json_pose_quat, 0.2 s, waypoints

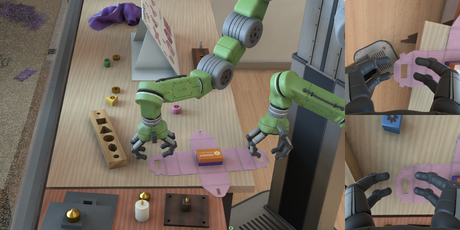R 544 -112 24, -13 -9 -99, -89 44 7, 48, tips 18 -32 131, 18 32 130, -18 32 131, -18 -32 130. L 251 95 29, 22 5 -97, 88 -44 17, 48, tips 18 32 131, 18 -32 131, -18 -32 131, -18 32 131. Base. Camera 1355 1088 1175, -49 -66 -57, -82 57 3
{"right": {"position": [0.544, -0.112, 0.024], "rotation": [0.079, 0.527, -0.846, 0.005], "gripper": 0.048, "thumb": [0.018, -0.032, 0.131], "index": [0.018, 0.032, 0.130], "middle": [-0.018, 0.032, 0.131], "ring": [-0.018, -0.032, 0.130]}, "left": {"position": [0.251, 0.095, 0.029], "rotation": [0.035, 0.843, 0.526, 0.107], "gripper": 0.048, "thumb": [0.018, 0.032, 0.131], "index": [0.018, -0.032, 0.131], "middle": [-0.018, -0.032, 0.131], "ring": [-0.018, 0.032, 0.131]}, "base": [0.000, 0.000, 0.000]}

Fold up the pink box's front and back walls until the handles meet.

{"right": {"position": [0.544, -0.113, 0.021], "rotation": [0.077, 0.529, -0.845, 0.007], "index": [0.018, 0.032, 0.131], "middle": [-0.018, 0.032, 0.130]}, "left": {"position": [0.250, 0.094, 0.024], "rotation": [0.036, 0.843, 0.526, 0.105]}}
